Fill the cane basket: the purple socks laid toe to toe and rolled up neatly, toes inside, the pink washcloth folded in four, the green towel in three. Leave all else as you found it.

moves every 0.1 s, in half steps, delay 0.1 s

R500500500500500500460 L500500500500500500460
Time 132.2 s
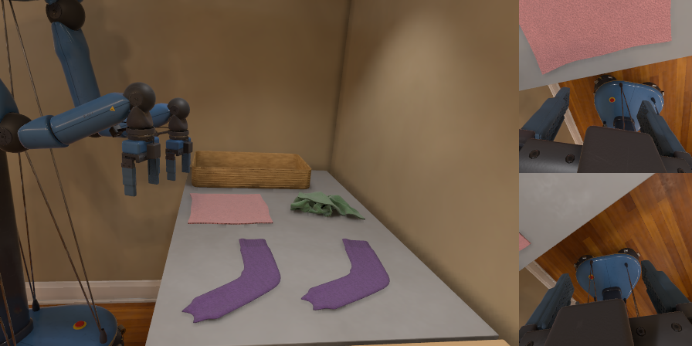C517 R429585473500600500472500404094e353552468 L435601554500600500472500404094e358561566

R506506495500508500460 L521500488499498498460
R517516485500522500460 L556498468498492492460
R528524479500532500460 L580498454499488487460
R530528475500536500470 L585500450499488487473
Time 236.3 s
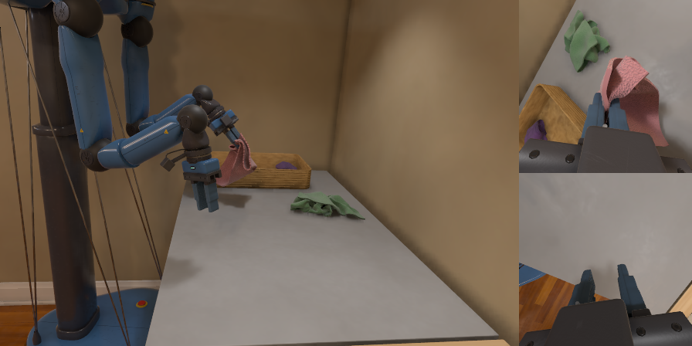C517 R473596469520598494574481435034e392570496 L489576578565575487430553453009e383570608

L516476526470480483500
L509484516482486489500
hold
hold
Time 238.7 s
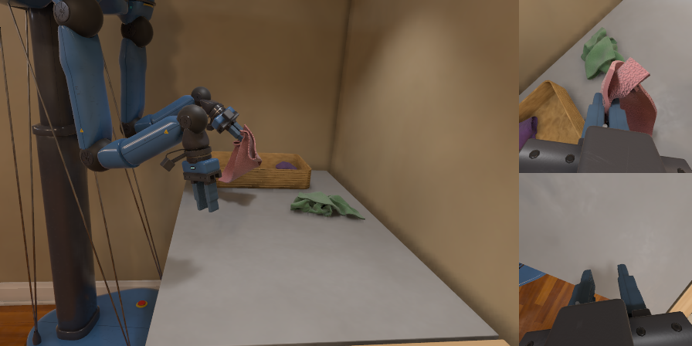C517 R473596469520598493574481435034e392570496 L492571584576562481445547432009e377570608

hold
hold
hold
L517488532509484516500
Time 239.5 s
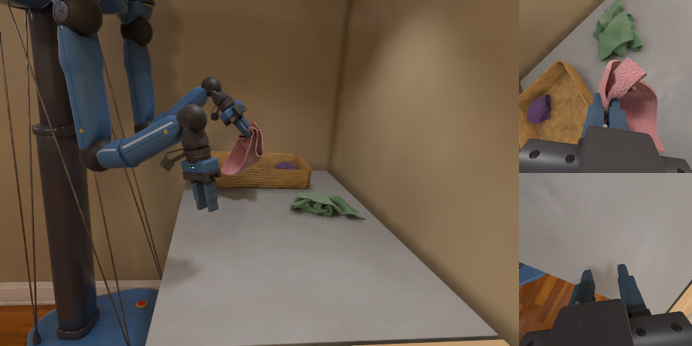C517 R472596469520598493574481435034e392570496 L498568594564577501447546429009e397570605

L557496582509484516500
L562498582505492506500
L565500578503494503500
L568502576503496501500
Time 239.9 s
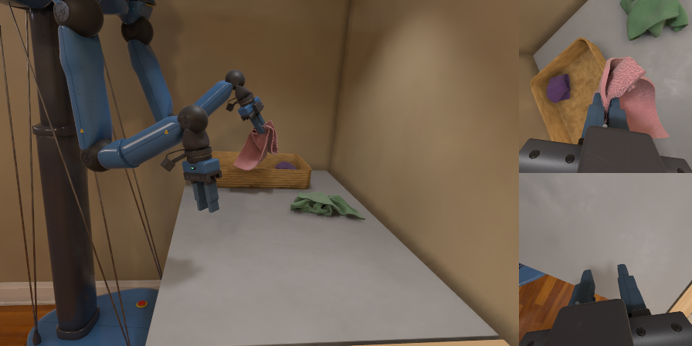C517 R473596469520598494574481435034e392570496 L510567612551584516449545426009e416565605

L572504575503496501500
L574504574503496501500
L571506573503496501500
L567510573503494503500
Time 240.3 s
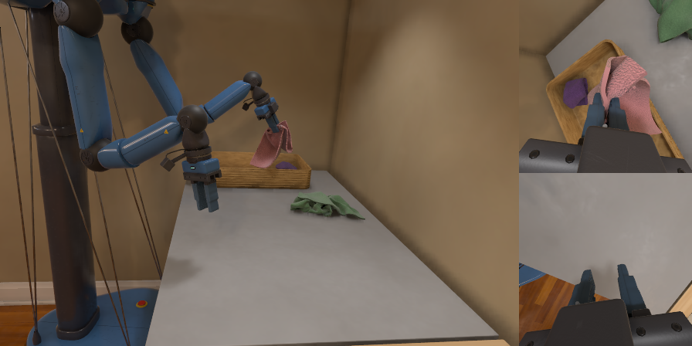C517 R473596469520598493574481435034e392570496 L526568628549585519450545426009e429559611

L561520566503494503500
L540542543503496501500
L515564519
L503574507
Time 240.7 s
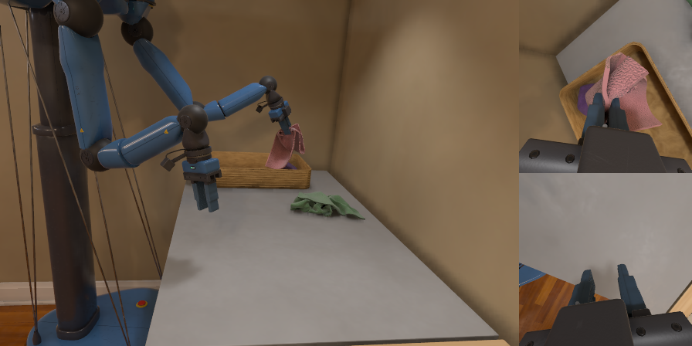C517 R473596469520598493574481435034e392570496 L538574641546586522451545426009e438553616

L501574502
L502566504
L505554506
L506544508500498500500
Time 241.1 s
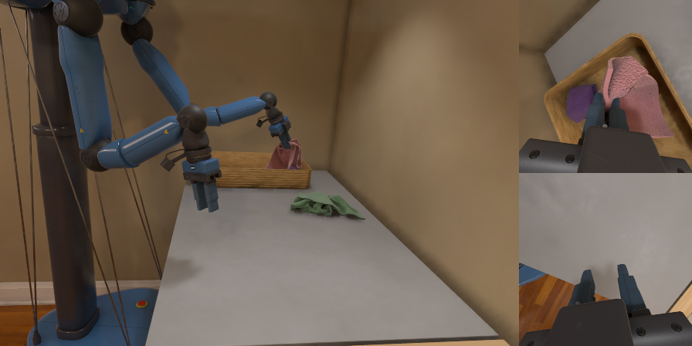C517 R473596469520598493574481435034e392570496 L539589643546586523451546426009e435555616

L506538508
L509534509
L509532511
L511528515
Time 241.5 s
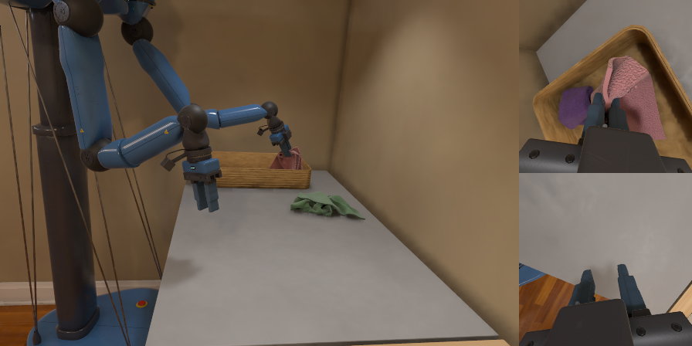C517 R473596469520598493574481435034e392570496 L541599645546586523451546426009e436555616

L513524518
L508514512
L502504504
hold
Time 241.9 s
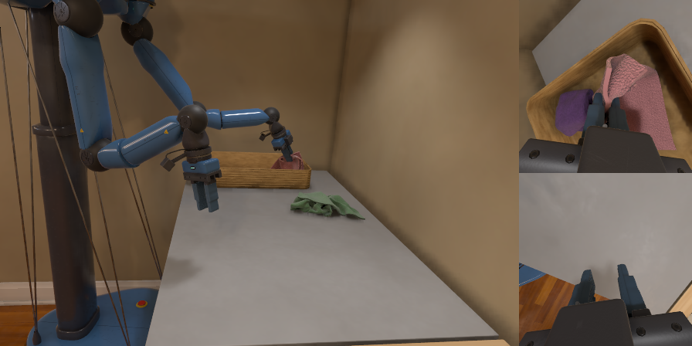C517 R473596469520598493574481435034e392570496 L543604648546586523451546426009e438553618

hold
hold
hold
L500498500
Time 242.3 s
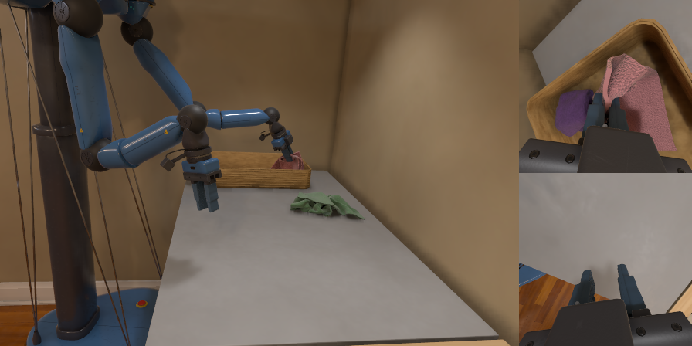C517 R473596469520598493574481435034e392570496 L543604648546586523451546426009e438553618

hold
hold
hold
L483506497505518497500
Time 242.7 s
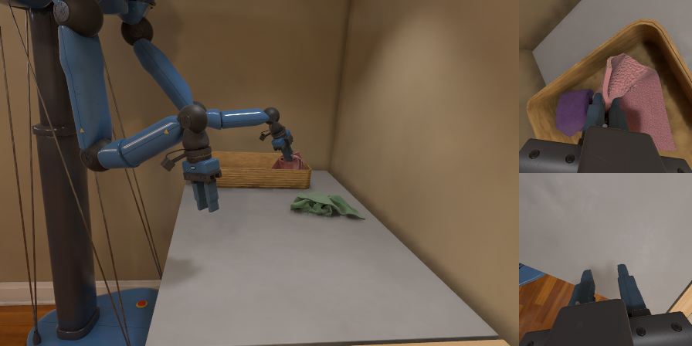C517 R473596469520598493574481435034e392570496 L543604648546586523451546426009e438553618

L467512495510538498500
L460518499513546499500
L463518501513548500500
L465522501513550500500
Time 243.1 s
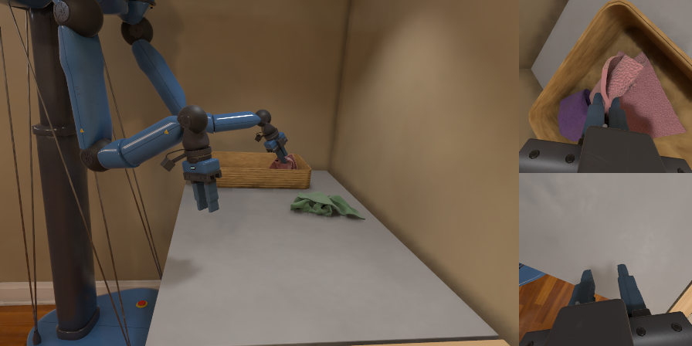C517 R473596469520598494574481435034e392570496 L537607647552584516434551445009e430558618

L466526502513550499500
L469528503513548499500
L470528507513544499500
L474530510513542500500
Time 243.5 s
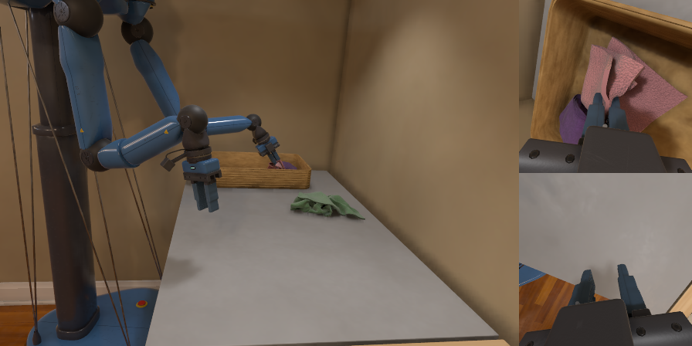C517 R473596469520598494574481435034e392570496 L530612648556583504420555477009e422562619

L474534510513542500500
L476534511511542499500
L480532514511538499500
L489518509508524498500
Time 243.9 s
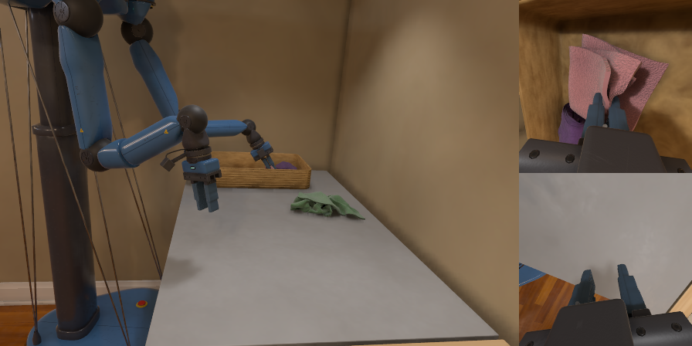C517 R473596469520598493574481435034e392570496 L524620650556583493418556506009e419563621

hold
hold
L499500498501502502500
hold
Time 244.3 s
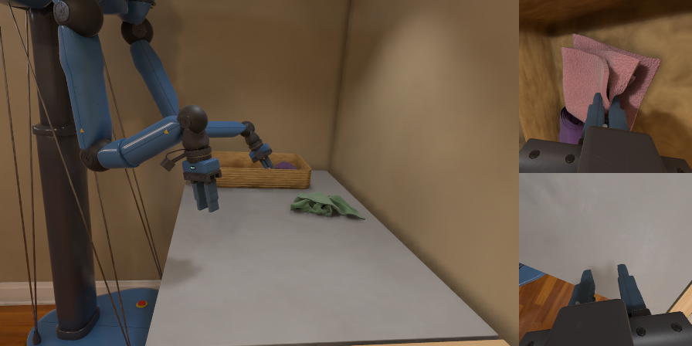C517 R473596469520598493574481435034e392570496 L523621651556582492419557513009e418563622

hold
hold
L500498500500500500525
hold
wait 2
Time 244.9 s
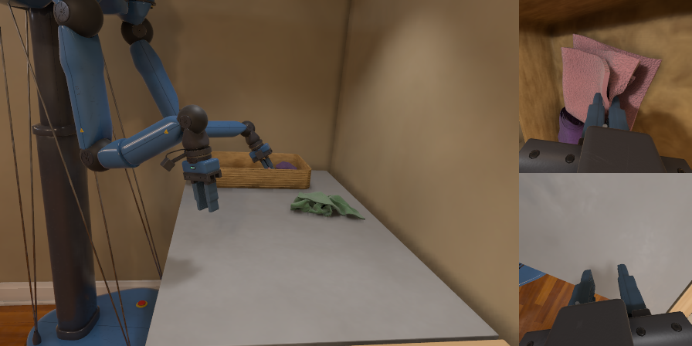C517 R473596469520598493574481435034e392570496 L523621651555583491418556512009e419563622

hold
hold
L492492502
L474470505503500505500
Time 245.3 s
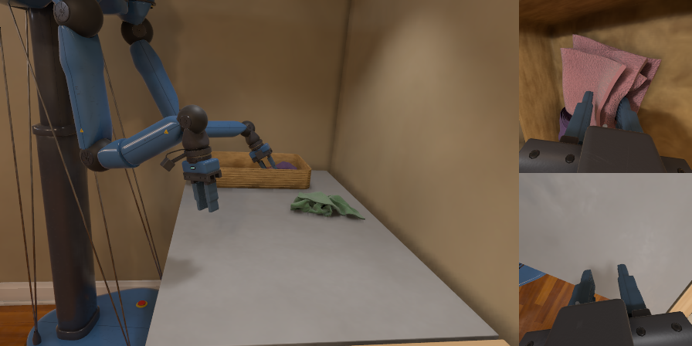C517 R473596469520598493574481435034e392570496 L523621651555583491418556513034e419563622

L459448508502500510500
L461436507501500511500
L471426504501500511500
L479414503501500513500
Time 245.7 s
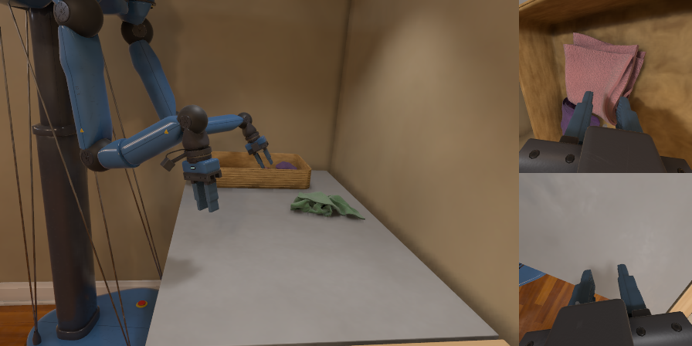C517 R473596469520598493574481435034e392570496 L516612652551586492415551513034e415564621

L486408502502500514500
L489404501501500513500
L494418501501500511500
L498454501
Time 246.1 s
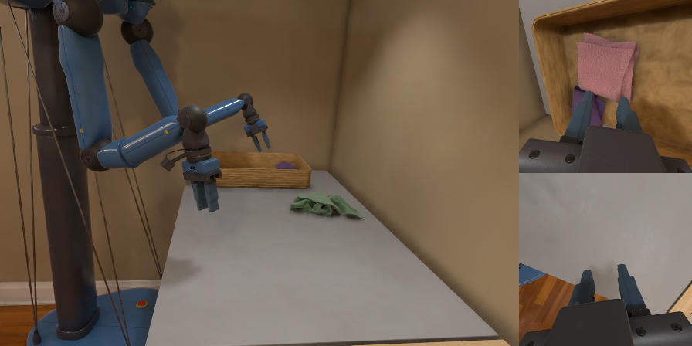C517 R473596469520598493574481435034e392570496 L512592653543590494411543514034e419563623

L500486500
hold
hold
R526500538512516497496 L494480483501498502516
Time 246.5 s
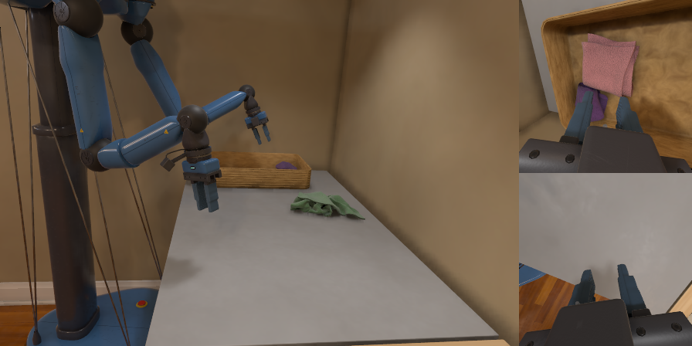C517 R473596469520598493574481435034e392570496 L512587653540591494410541514034e421561624

R553500577524530495500 L490460465501496502500
R561500589529536496500 L489456457499494503500
R561500591528538494500 L488460455500494504500
R561500591530540493500 L487466453500494504500
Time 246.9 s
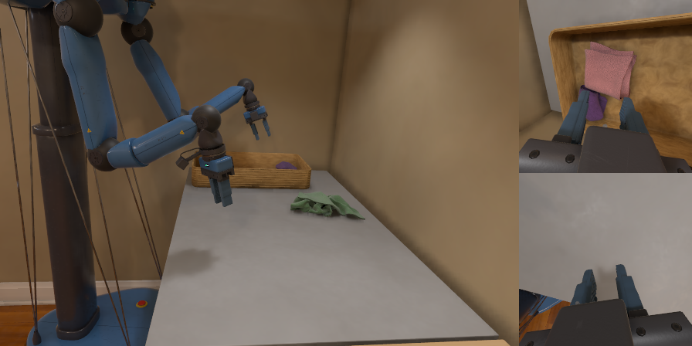C517 R482596482522598503560489421030e397569496 L510580647540592495409540511044e421562622

R561500591532542494500 L486470451500494504500
R561500591532542494500 L484474450500494504500
R563502590532542494500 L484478446499494503500
R563502590533544491500 L484482441498494505500
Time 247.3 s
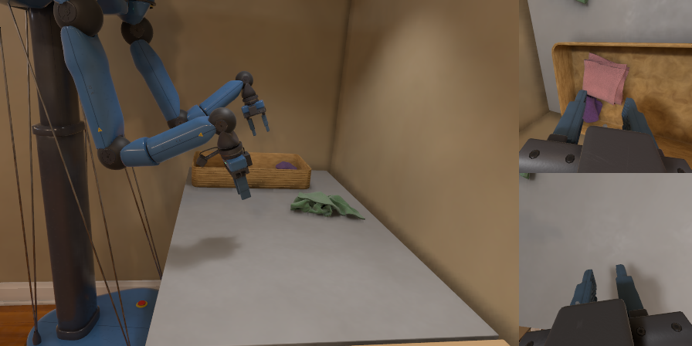C517 R497596504530593519529509405030e403568497 L507572634537593498407537507050e422562618

R563504590535546490500 L483486439498492505500
R565504589536546492500 L483488439500492500500
R564504587538546491500 L484492437500494496500
R561504584538548491500 L485494434500494496500
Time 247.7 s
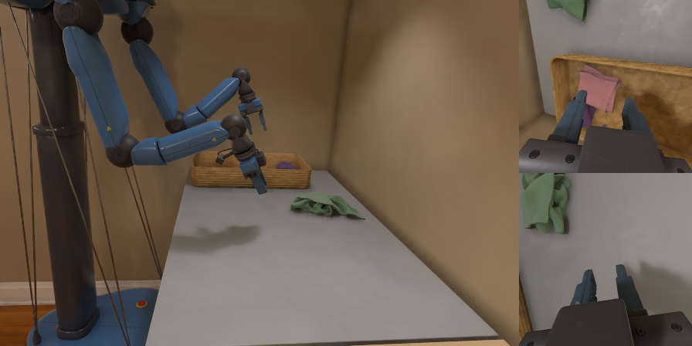C517 R511597523544585529497534406030e408567500 L503570621536593500407536501050e421563613

R559506581536548492500 L482498433498492496500
R558508579539546493500 L482500431497492499500
R555510576541544494500 L482504431499494503500
R551518569545540497500 L482516431497494503500
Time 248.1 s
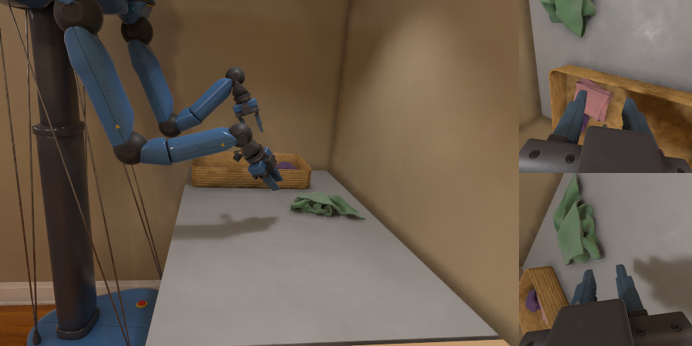C517 R524599541559574534469559425030e411566504 L500569606537593501407537495050e416565607

R547528564548536500500 L480530432498492505500
R544534561551534501500 L477544431499492512500
R538536555547530502500 L478546433501494517500
R523524531529520502500 L485530458501496513500
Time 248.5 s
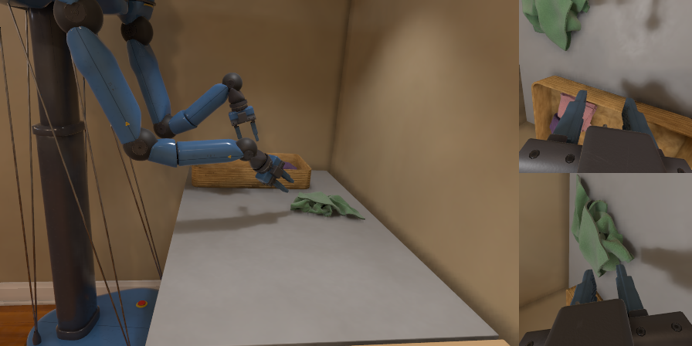C517 R534606555568561541453579461030e417564508 L495577591531595503405531490050e412566602

R507508510 L496510486
hold
hold
hold
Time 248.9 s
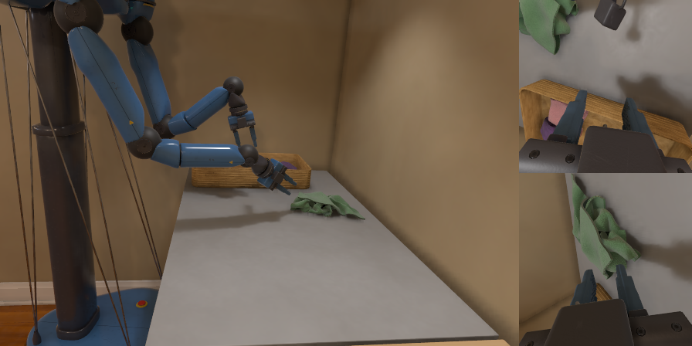C517 R536608558570558542450582471030e419563510 L494580588527596504405528489050e412566601

hold
R510520508
R519540518
R526538523
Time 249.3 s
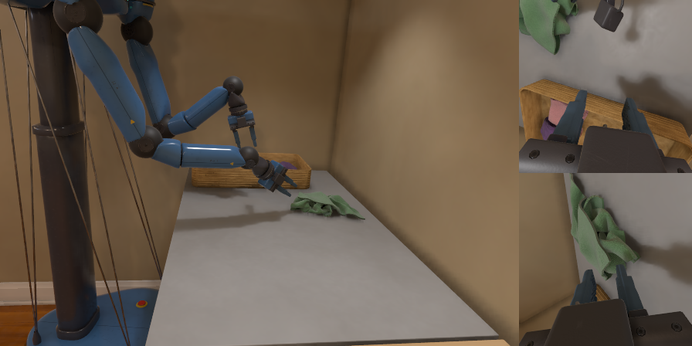C517 R537611559570558542450582471030e420562510 L494579587527596503405528489050e412566601

R531530523
R531518523
R529506520500500500470
R531500519
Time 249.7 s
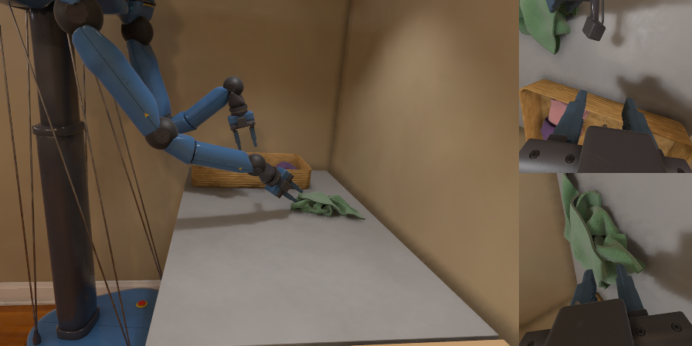C517 R544616564570558542450582471030e430556515 L494579588527596503405528489050e413566601

R529500515
R518500510
R505500502500500500500
R500500500
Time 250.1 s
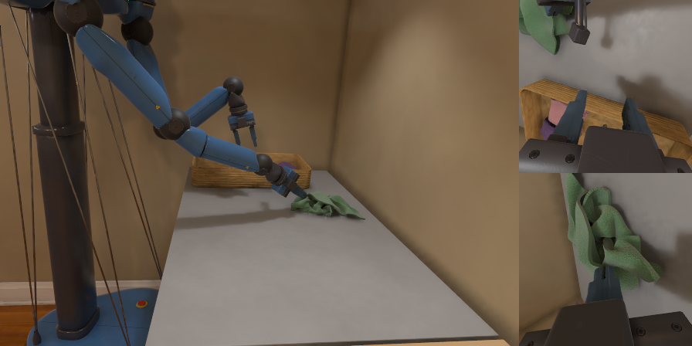C517 R549617567570558542450582471003e439549518 L494579588527596503405528489050e412566601

hold
hold
R497496499
R494480496
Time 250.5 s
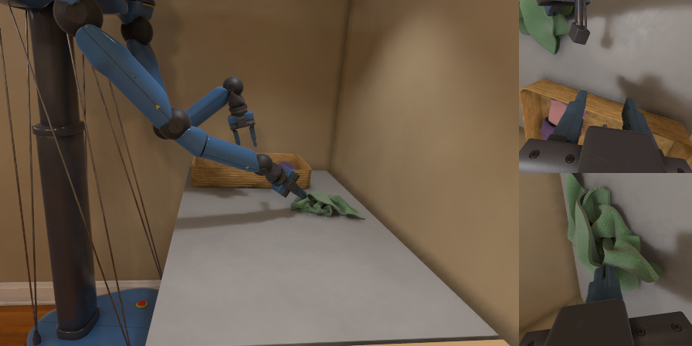C517 R549617567570557542451582471003e439549519 L494579588527596503405528489050e412566601

R488464492
R485454491
R485456491
R491472495
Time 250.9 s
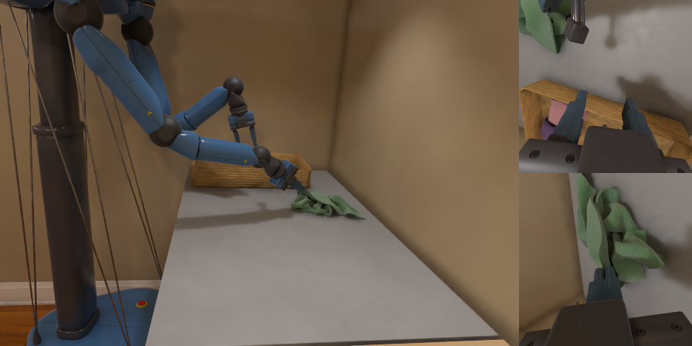C517 R546609565570558542450582471003e433554516 L494579588527596503405528489050e413566601

hold
hold
hold
hold
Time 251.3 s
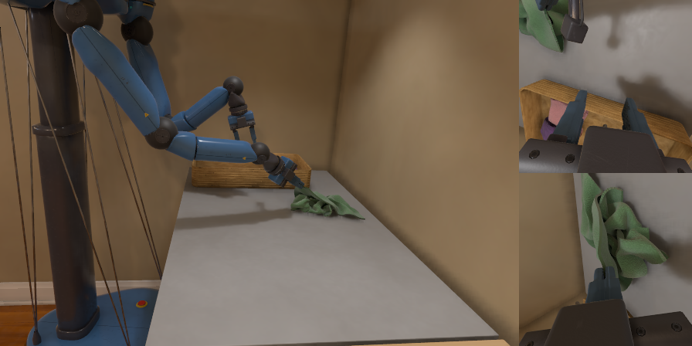C517 R546607565570558542450582471003e430556515 L494579588527596503405528489050e413566601

R474488462498492501500
R446478426495484504500
R435478411494480507500
R437482410493478508500
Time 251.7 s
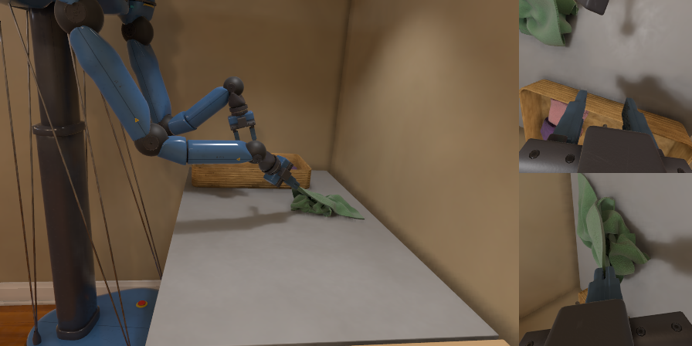C517 R538604555566560545451580465003e424560510 L494579588527596503404527489050e413566601

R436490413493478508500
R436494413492478506500
R438500412494480505500
R439504409495484504500
